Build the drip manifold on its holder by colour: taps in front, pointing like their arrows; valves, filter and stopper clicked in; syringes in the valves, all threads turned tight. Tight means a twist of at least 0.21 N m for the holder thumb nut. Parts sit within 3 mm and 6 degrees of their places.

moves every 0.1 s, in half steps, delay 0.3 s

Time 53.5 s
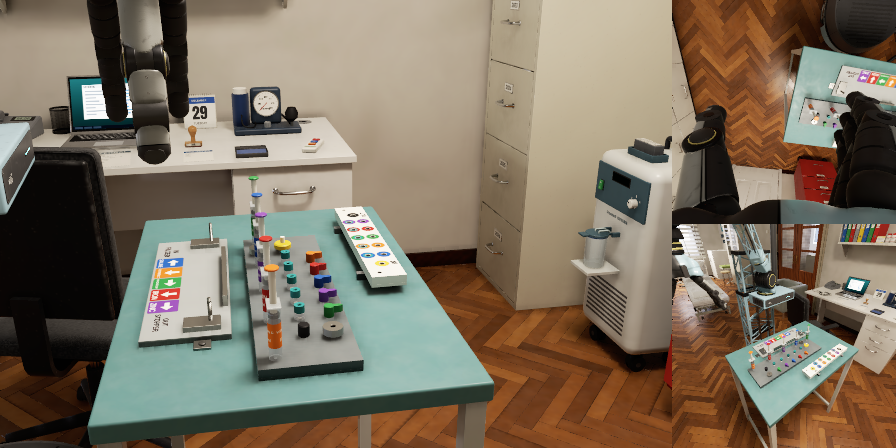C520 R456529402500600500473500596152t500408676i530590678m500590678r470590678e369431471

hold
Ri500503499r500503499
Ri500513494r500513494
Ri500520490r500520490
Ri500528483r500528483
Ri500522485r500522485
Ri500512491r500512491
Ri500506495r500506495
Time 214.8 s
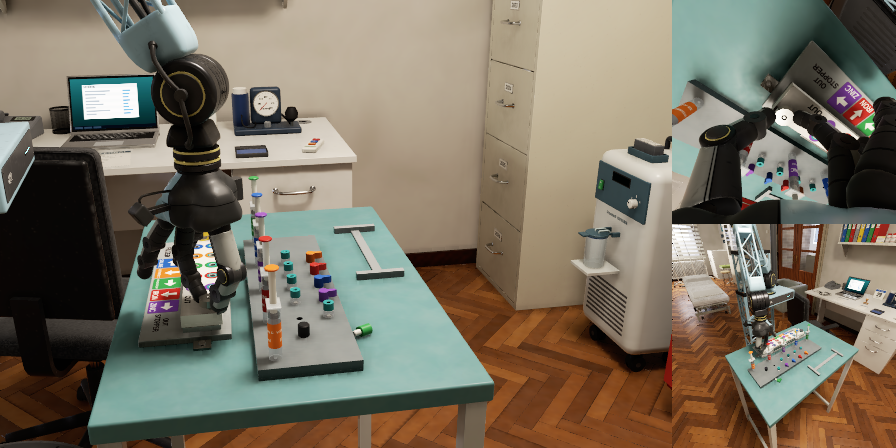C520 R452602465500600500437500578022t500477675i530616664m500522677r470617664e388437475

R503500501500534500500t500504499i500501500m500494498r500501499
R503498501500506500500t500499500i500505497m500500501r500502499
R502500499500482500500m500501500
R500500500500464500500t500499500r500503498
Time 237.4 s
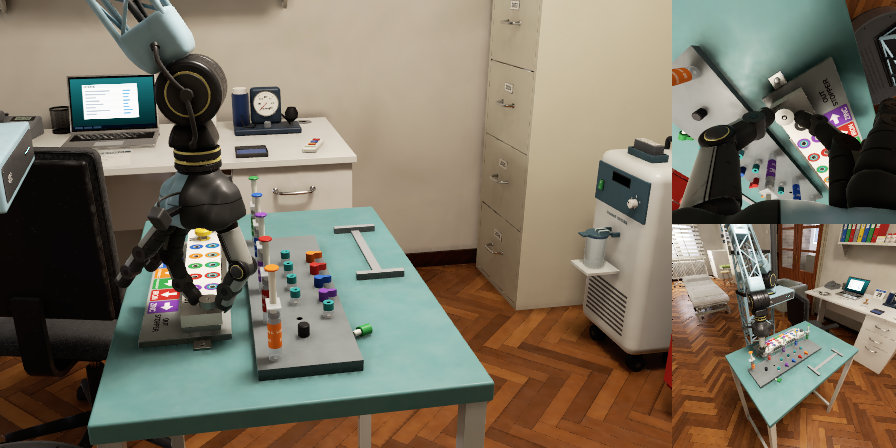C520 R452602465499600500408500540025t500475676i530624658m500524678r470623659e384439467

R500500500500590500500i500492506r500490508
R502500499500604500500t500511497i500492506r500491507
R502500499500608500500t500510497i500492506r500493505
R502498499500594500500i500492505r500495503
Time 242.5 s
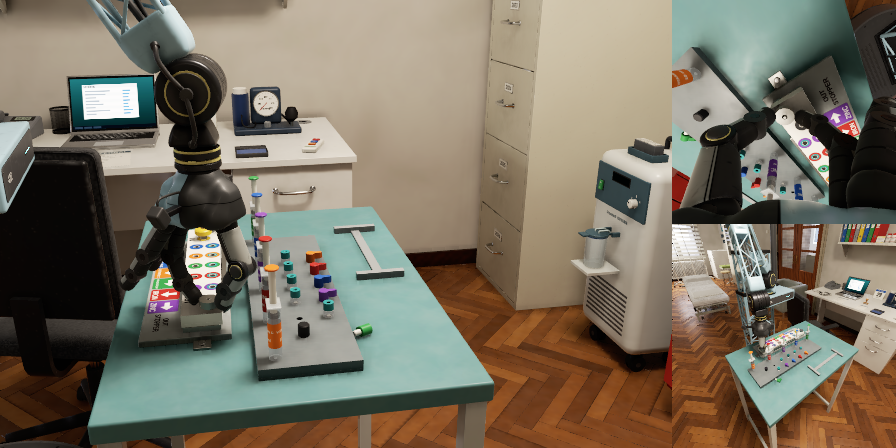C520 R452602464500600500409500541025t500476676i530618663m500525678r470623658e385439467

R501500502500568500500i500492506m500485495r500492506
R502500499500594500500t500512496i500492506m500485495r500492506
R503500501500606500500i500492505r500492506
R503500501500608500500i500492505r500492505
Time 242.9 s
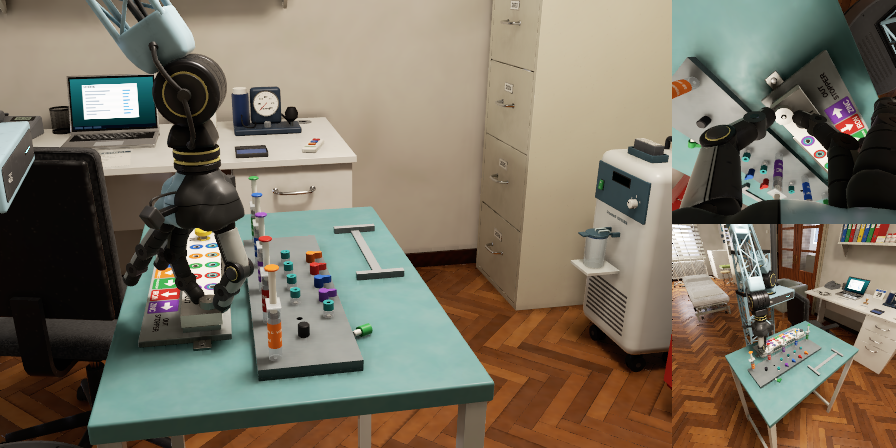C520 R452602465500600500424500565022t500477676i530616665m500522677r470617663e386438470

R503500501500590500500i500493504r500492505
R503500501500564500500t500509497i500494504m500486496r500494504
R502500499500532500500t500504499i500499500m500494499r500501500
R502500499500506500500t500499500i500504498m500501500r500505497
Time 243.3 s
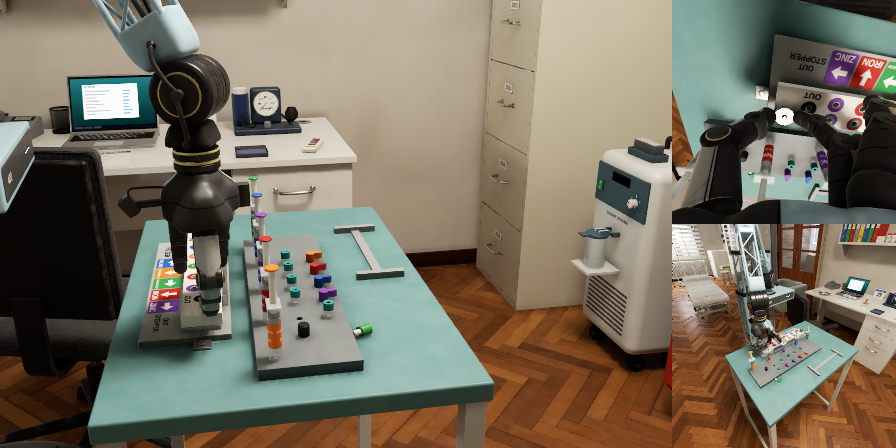C520 R452602464500600500488500599022t500477676i530606671m500522677r470607670e390436479

R503500501500482500500i500505497
R503500501500464500500t500499500
R500500500500436500500t500499500m500501500
R498500501500410500500t500498500m500502500
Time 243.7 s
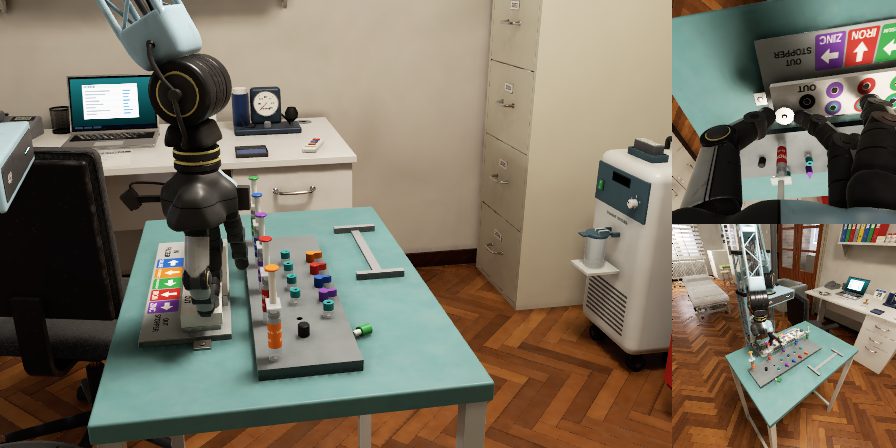C520 R452602464500600500500500600024t500476676i530607671m500523678r470609669e391436480

R497500499500396500500t500496500m500504500
R498500501500394500500t500499500i500506496m500501500r500506496
R498500501500408500500t500505500i500516487m500496500r500514489
R500500500500430500500t500505500
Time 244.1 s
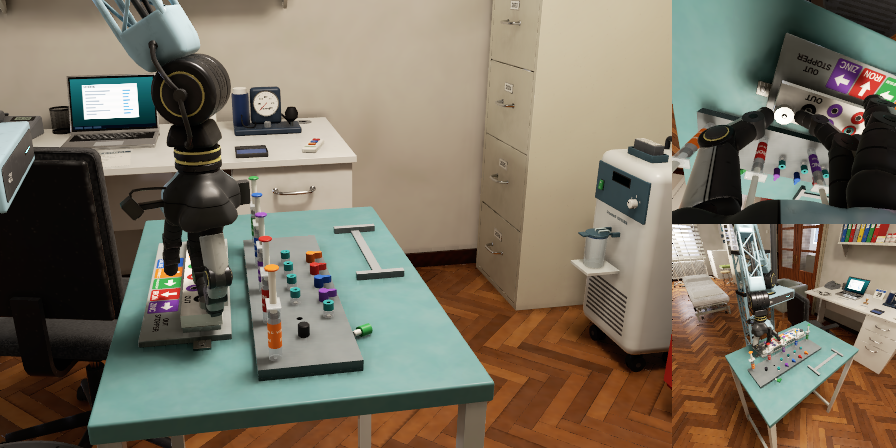C520 R452602465500600500450500587028t500474676i530608670m500525678r470610668e389437475

R500500500500460500500t500505500
R500500500500490500500t500501500m500499500
R500500500500516500500t500505498i500499501m500492497r500499501
R500500500500536500500t500509496i500496504m500486495r500493506
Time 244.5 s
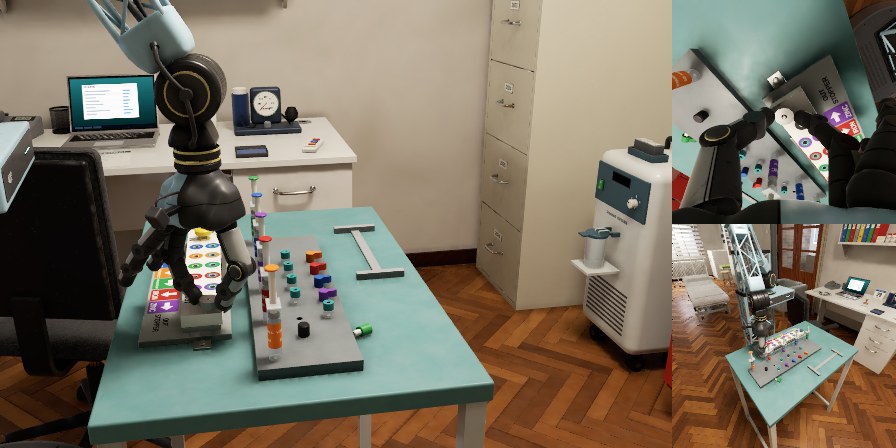C520 R452602465500600500409500542025t500476676i530622659m500524678r470622659e385439467

R500500500500562500500t500512495i500493506m500482493
R501500502500588500500t500511496i500492506m500483494r500492506
R501500502500604500500i500492506m500483494r500492506
R503500501500610500500i500492506r500492506
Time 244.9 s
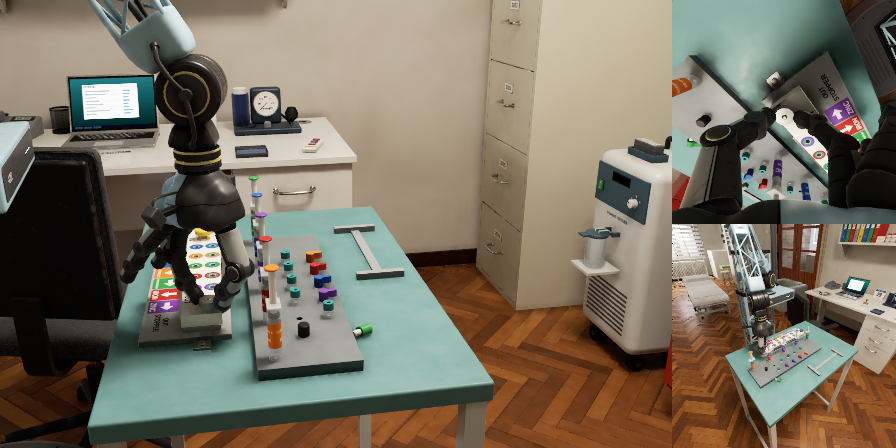C520 R452602465500600500417500556022t500477676i530622659m500522677r470620661e385439468

R503500501500594500500i500492505r500492505
R503498501500570500500i500493505m500484495r500492505
R503498501500538500500t500505499i500499501m500492498r500499501
Rt500499500i500505497m500499500r500505497
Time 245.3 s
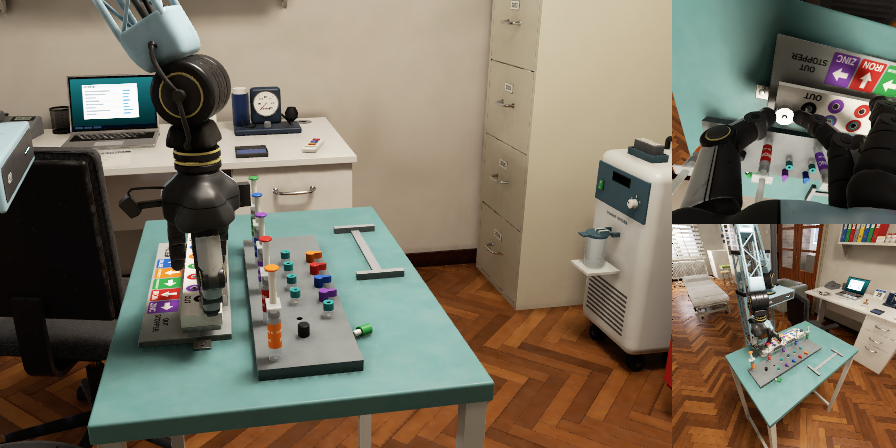C520 R452602464500600500478500598022t500477675i530612667m500522677r470611668e389437476

R502500499500486500500m500501500
R502500499500468500500
R500500500500442500500t500500499m500501499
R498500501500414500500t500499500m500501500
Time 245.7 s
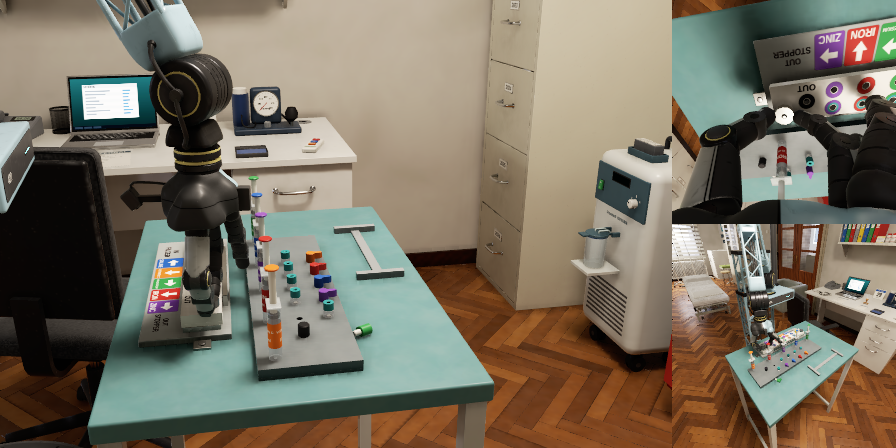C520 R452602464499600500502500600024t500476676i530611668m500523678r470610669e391436480

R498500501500398500500t500496500m500504500
R498500501500394500500t500496500m500503500
R498500501500404500500t500503500i500512491m500498500r500513490
R497500499500424500500m500496500
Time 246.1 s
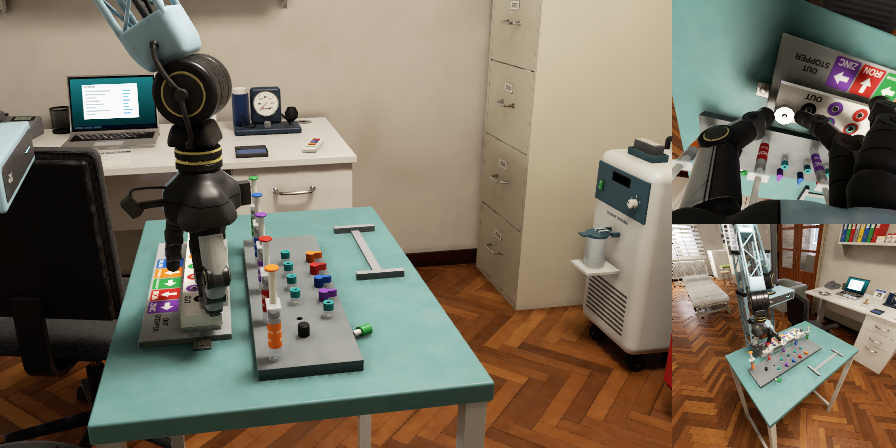C520 R453602465499600500454500589027t500475676i530613666m500525678r470612667e389437475

R500500500502454499500
Rt500499500m500496500
R500500500500510500500t500501500m500499500
R501500502500532500500t500505498i500499500m500492497r500500499
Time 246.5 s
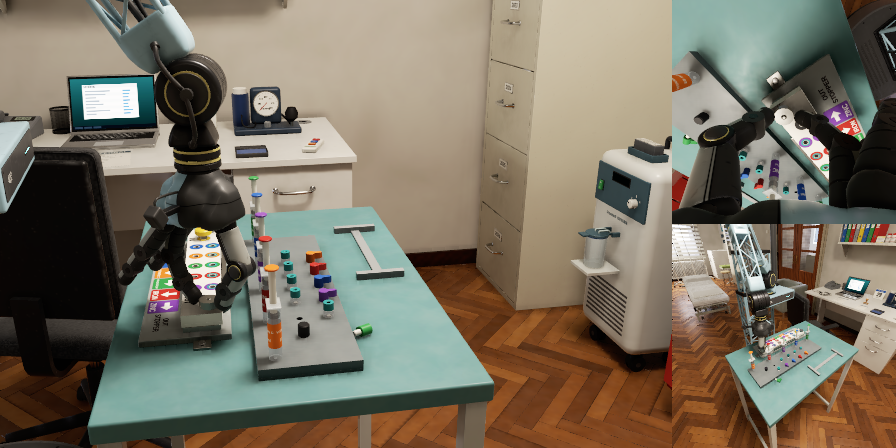C520 R452602465499600500409499542025t500475676i530623659m500524678r470622659e384440466

R501500502500556500500t500511497i500496504m500486495r500496503
R500500500500584500500t500512496i500492506m500483494r500492506e521486545
R502500499500604500500i500492506r500493505
R503500501500610500500i500492506r500496503
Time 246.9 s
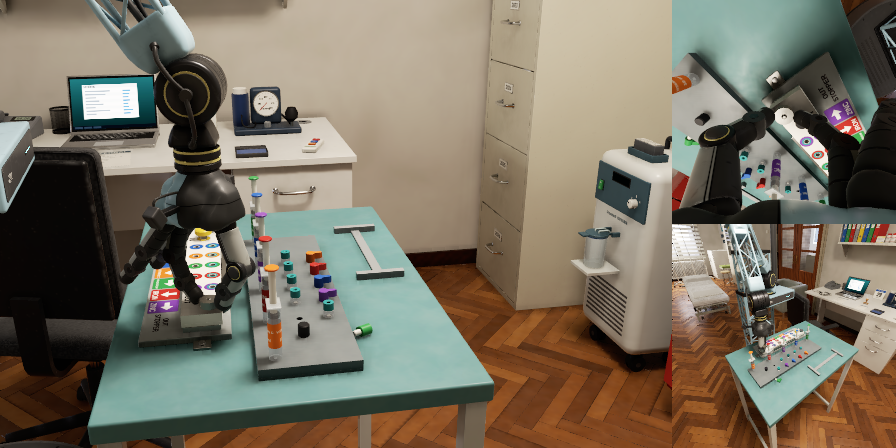C520 R452602465500600500420499560023t500476675i530620661m500522677r470619662e385439468

R502500499500598500500i500492505r500499501
R502500499498574501500i500492505
R503500501498546501500
R502500499500520500500i500493504r500499500
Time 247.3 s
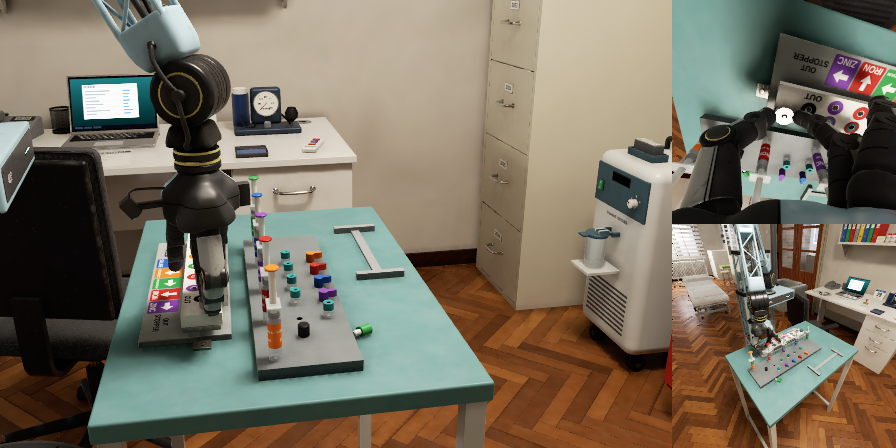C520 R452602464500600501475499597022t500477675i530612667m500522677r470608671e389437476

hold
Ri500494503
R503500501500498500500i500496502r500495503
Rt500506498i500499500m500491497r500497502
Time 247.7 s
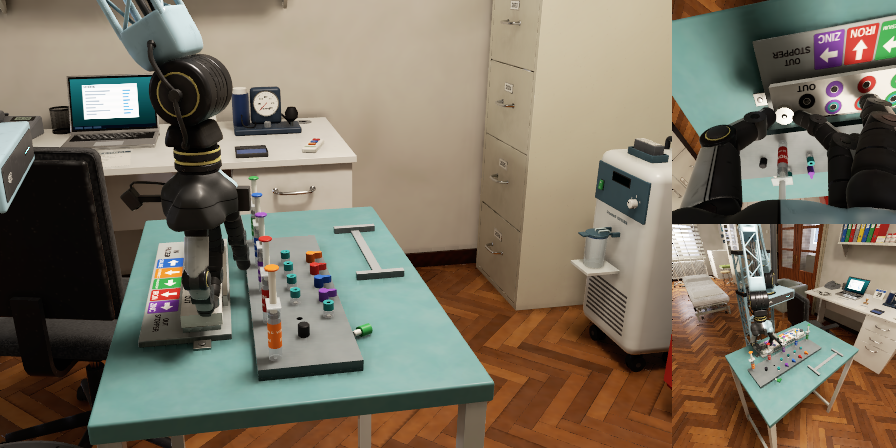C520 R452602464500600500504500600022t500477675i530603673m500522677r470607671e392436481

R502500499500494500500t500501500i500502499m500499500r500501500
R502500499500484500500t500499500m500501500
R501500502500470500500r500502499
R501500502500448500500t500499500m500500499
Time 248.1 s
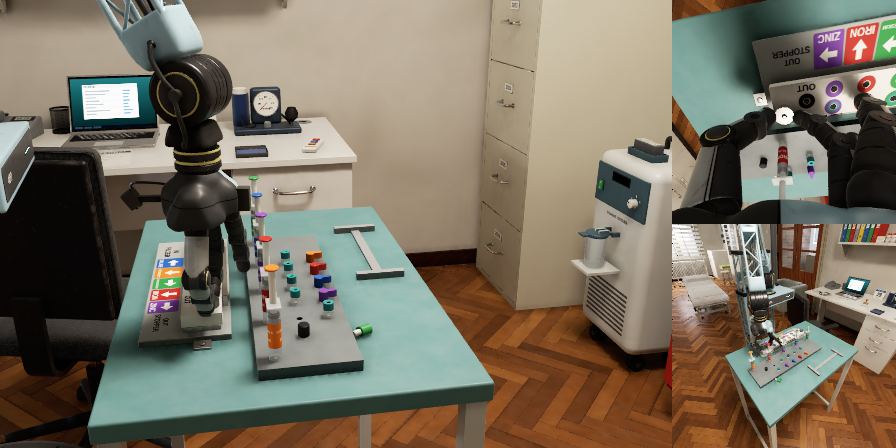C520 R452602464500600500504500600022t500477675i530599675m500522677r470604672e392436481

R498500501500420500500t500499500m500501500r500501499
R498500501500400500500t500497500m500504500
R497500499500392500500t500496499r500500499
R500500500500400500500t500502500i500523483m500499501r500517486
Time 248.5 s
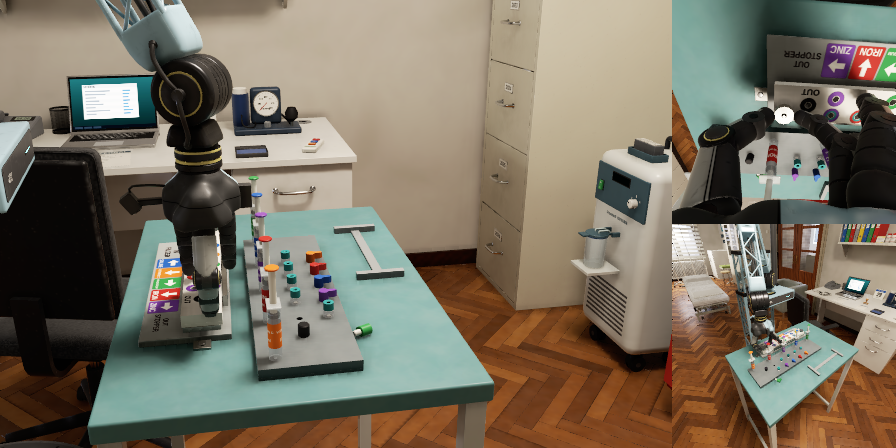C520 R453602465500600500475500597026t500475676i530601673m500524677r470607671e390436479

R500500500500422500500t500504500m500496500
R500500500500448500500i500519486m500496500
Rt500504500m500495500
R500500500502504499500t500501500m500498500r500502499
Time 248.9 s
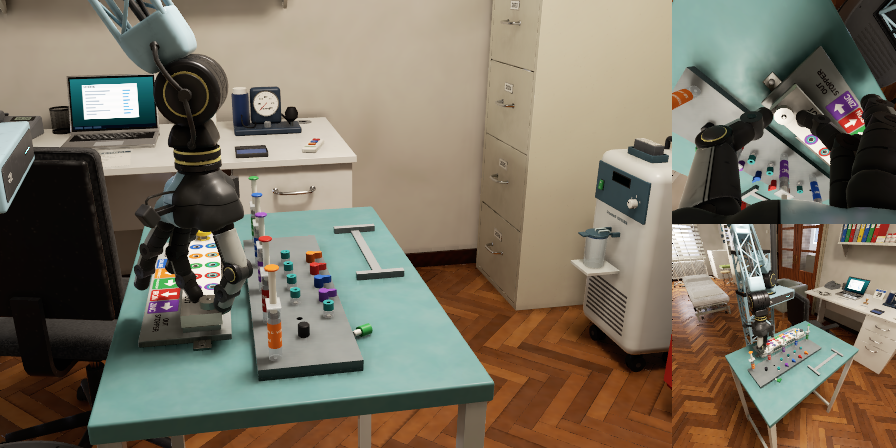C520 R452602465499600500413500550027t500474676i530617663m500525678r470619661e385439468

R500500500500528500500t500505498i500496503m500492497r500499502
R500500500500550500500t500509496i500493506m500485494r500493506
R501500502500578500500t500511496i500493506m500483494
R503500501500600500500i500492506r500489508
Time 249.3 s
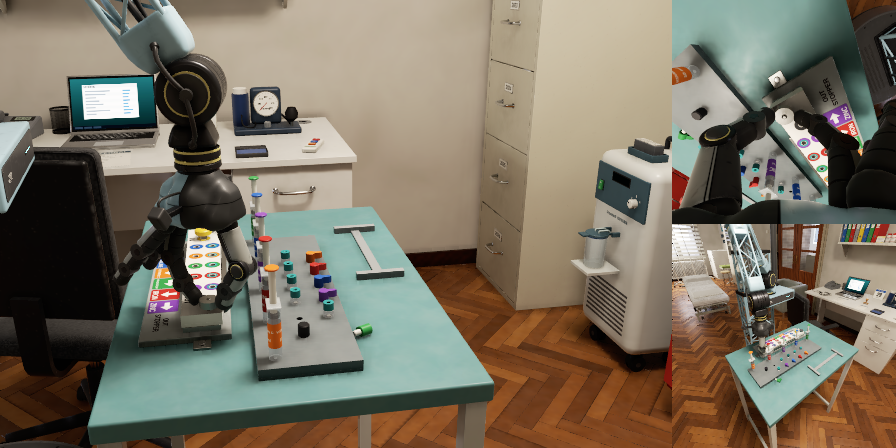C520 R452602464500600500411500545025t500476676i530625657m500524678r470625656e384439467

R503500501500610500500i500492506r500494505
R503500501500602500500i500492506r500497502
R502498499500580500500i500492505
R502498499500552500500t500507498i500496502m500489497
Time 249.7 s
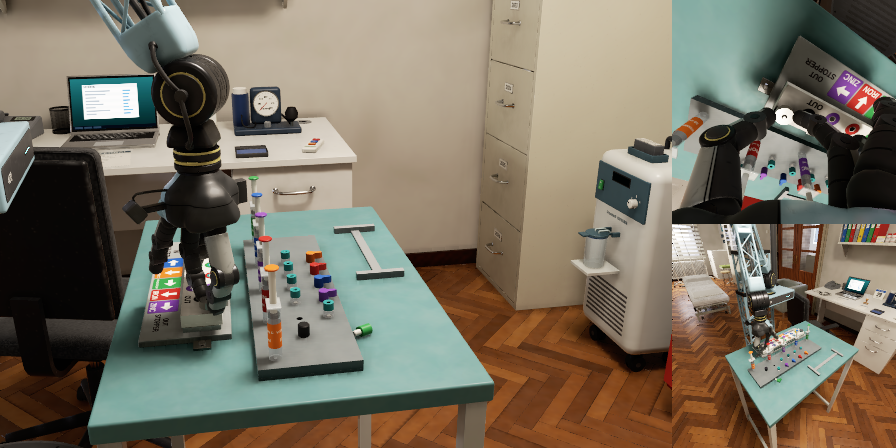C520 R452602465500600500452500588022t500477675i530616664m500522677r470610669e388438473

Rt500502499i500502498m500497499
R503500501500496500500t500499500i500506496m500501500r500499501
R503500501500474500500r500499501
R500500500500454500500t500499500m500501500r500500501
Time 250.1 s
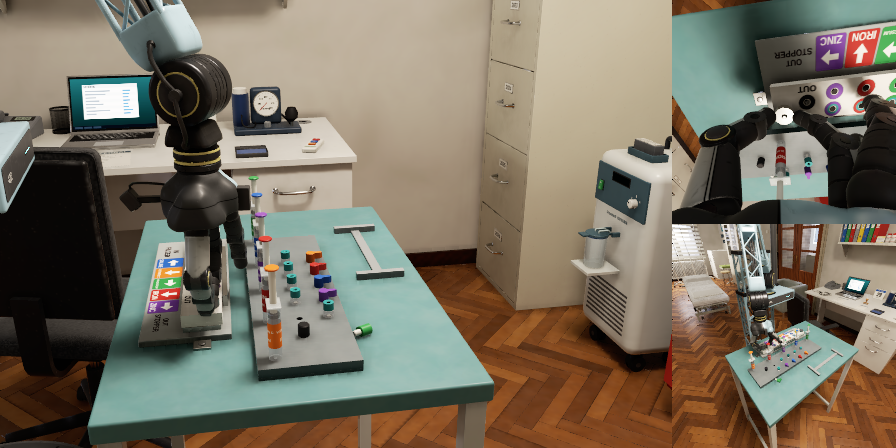C520 R452602464500600500502500600022t500477675i530607669m500522678r470609669e391436480

R500500500500426500500t500499500
R498500501500402500500t500497500m500503500
R497500499500394500500t500496500m500503500
R497500499500398500500t500501500i500512491m500499500r500521484
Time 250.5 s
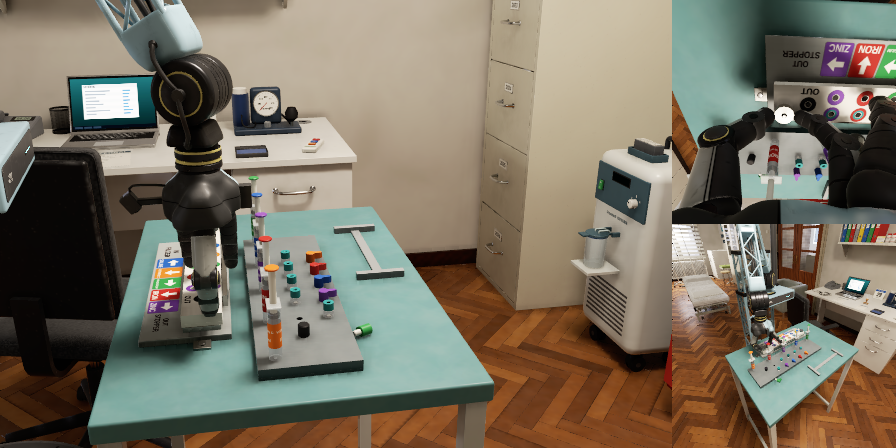C520 R453602465499600500470500595026t500475675i530613666m500524678r470605672e389437476

R500500500500416500500t500504500m500495500
R500500500499440498500t500504500m500495500
Rt500504500m500495500
R500500500500500500500t500499500m500499499
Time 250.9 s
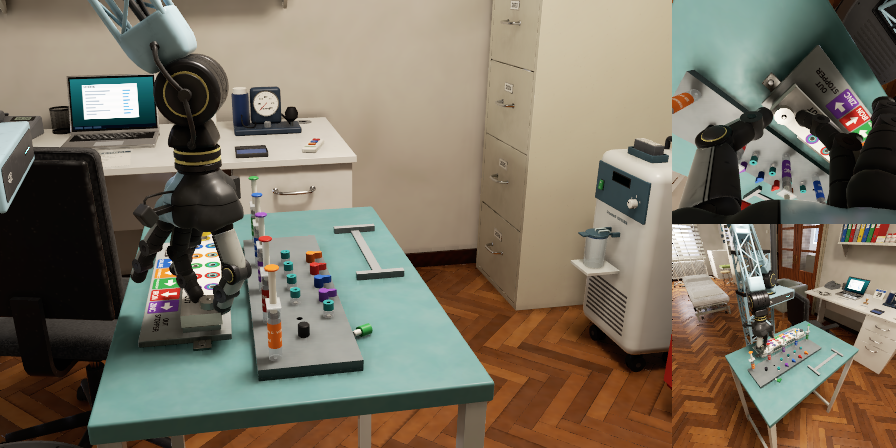C520 R452602465499600500418499557029t500473675i530620661m500525678r470611668e386439469

R500500500500524500500t500504499i500499501m500493498r500502498
R500500500500544500500t500508497i500495504m500486495r500498502
R501500502502574499500t500511496i500491508m500482493r500494505
R503500501500598500500r500492506
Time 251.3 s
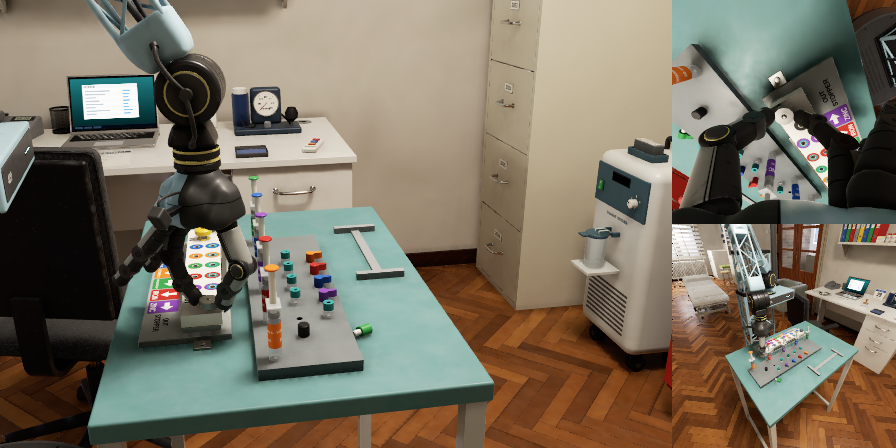C520 R452602465500600500410500544025t500475676i530625657m500523678r470622660e384439466

R503500501500608500500t500511497i500492506m500483494r500492506
R504498500500606500500i500492506r500493505
R504498499500584500500i500492506r500493505
R504500499500558500500t500508498i500495503m500487496r500496503
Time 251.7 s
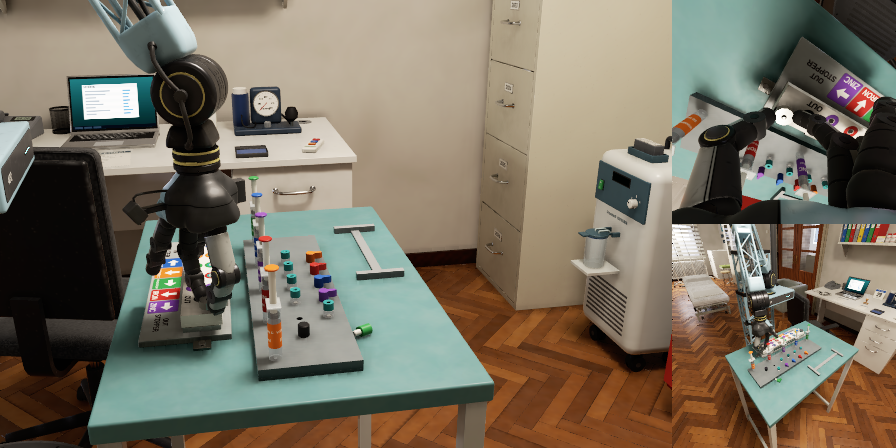C520 R452602465500600500458500591021t500477675i530615665m500521677r470613666e388437475

R504500499500528500500t500502499i500501499m500495498r500501499
R503500501500502500500t500499500i500505496m500499500r500504497
R503500501500478500500t500499500m500500499r500504497
R502500499500458500500t500499500i500507495
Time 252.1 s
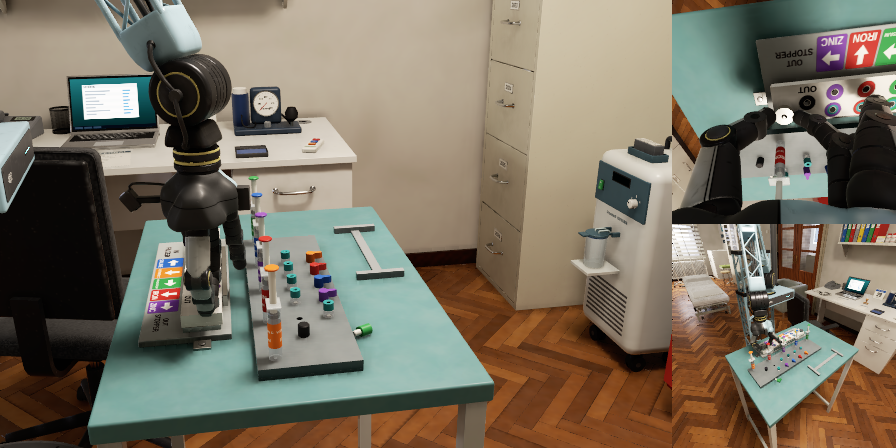C520 R452602464500600500502500600022t500477675i530607671m500522678r470608670e391436480

R500500500500430500500t500499500i500503498m500501500r500505496
R498500501500406500500t500497500i500503498m500502500r500505496
R497500499500396500500t500496500i500505496m500503500
R497500499500396500500t500501500i500515487m500499500r500516487
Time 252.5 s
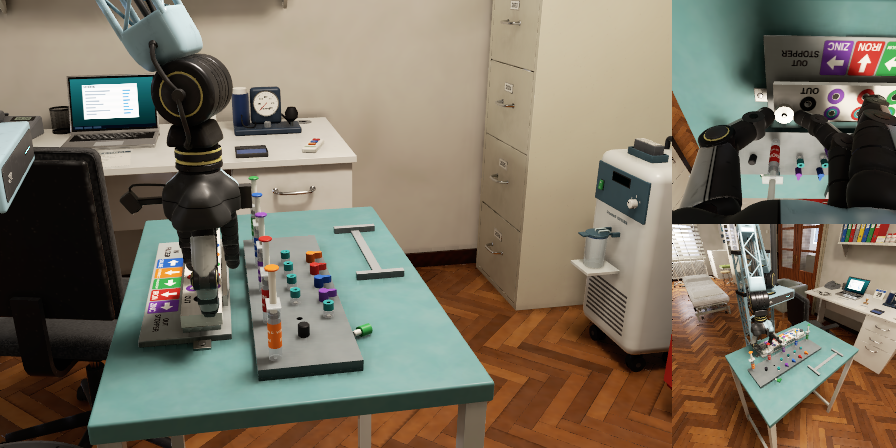C520 R453602464500600500481500598026t500475676i530609669m500524678r470609670e390437478

R498500501500412500500t500505500m500496500r500517487
R498500501500434500500t500505500
R500500500500466500500t500505500m500495500
R500500500500494500500t500502499i500506495m500496499
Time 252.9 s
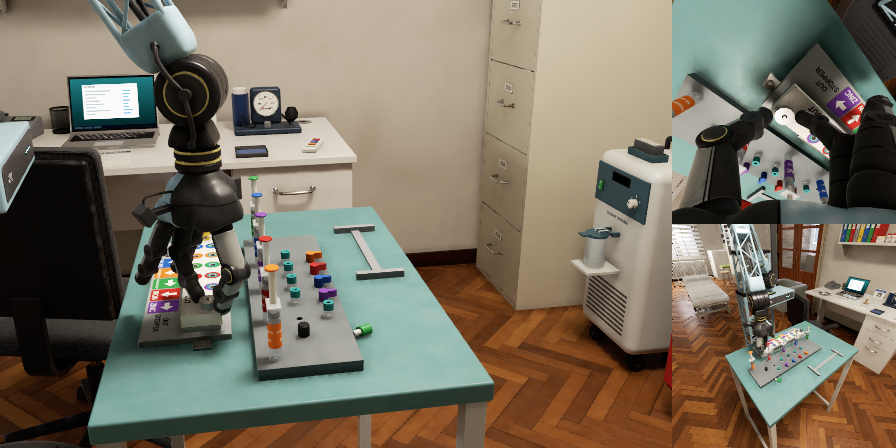C520 R452602465499600500419500559029t500473676i530614666m500525678r470613667e386439470

R500500500500520500500t500506497i500503498m500489496r500497503
R501500502502540499500t500510496i500497502m500483493r500493506
R501500502500566500500t500511496i500492506m500483493r500493506
R503500501500590500500i500492506m500483494r500492506e524486547
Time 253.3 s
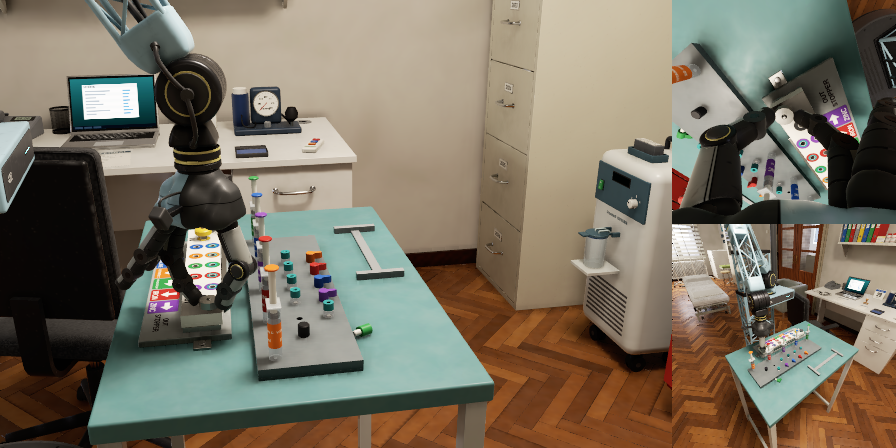C520 R452602465499600500409500542024t500476676i530620661m500523678r470624657e384440466

R503500501500604500500i500492506r500492506
R502500499500608500500i500492505r500492506
R502500499500592500500i500492505r500492505
R504498500500566500500i500492505r500492505
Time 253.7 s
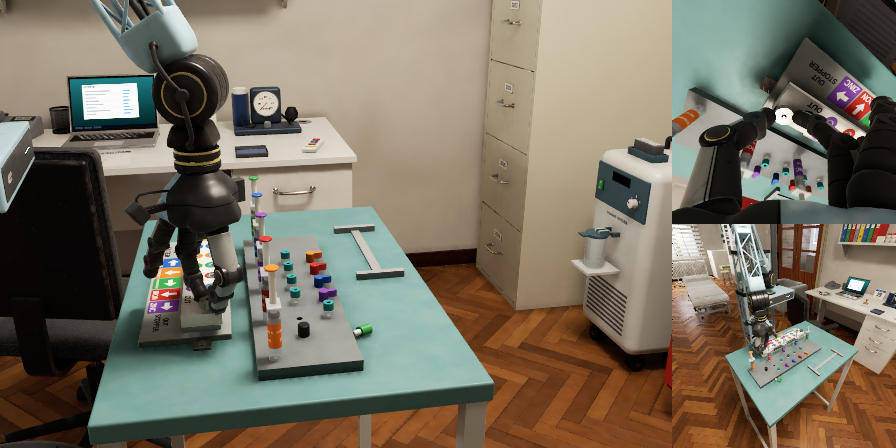C520 R452602465500600500453500588021t500477675i530613667m500521677r470614665e388437474

R502500499500538500500i500492504
R502500499i500494503r500494503
hold
Ri500495502r500495502
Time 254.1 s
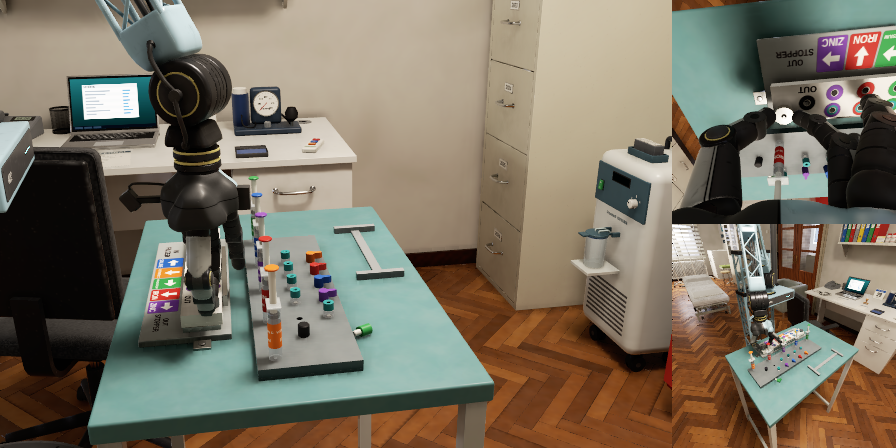C520 R452602465500600500501500600021t500477675i530604672m500521677r470606671e391436480

Rt500509497i500496502m500485495r500496502
R502500499500496500500t500504499i500499500m500493498r500499500
R502500499500492500500t500499500i500503499m500500501r500502499
R502500499500480500500m500501500
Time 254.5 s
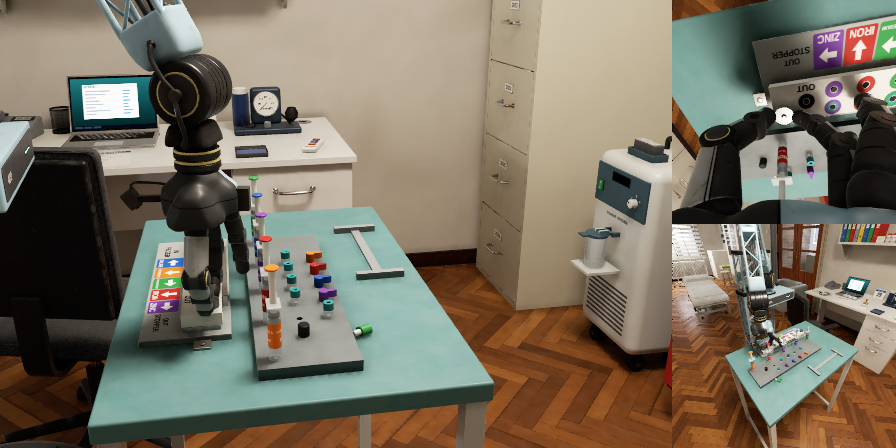C520 R452602464500600500504500600021t500477675i530597675m500521677r470599674e391436481

R502500499500466500500t500499500
R500500500500440500500t500499500m500500499
R498500501500412500500t500498500m500501500r500501500
R498500501500396500500t500496500m500503500
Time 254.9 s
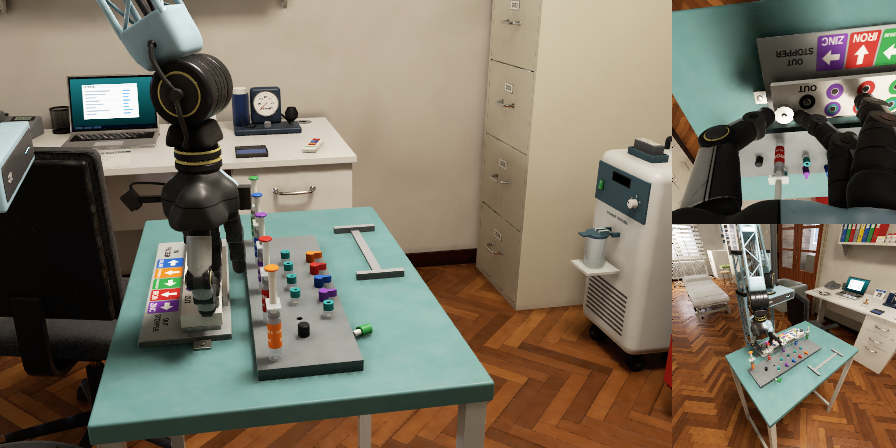C520 R453602464500600500491500600025t500475675i530600674m500524678r470601673e391436479

R498500501500394500500m500504500
R498500501500406500500t500503500i500525483m500497500r500523484
R497500499500428500500
R499500498500458500500
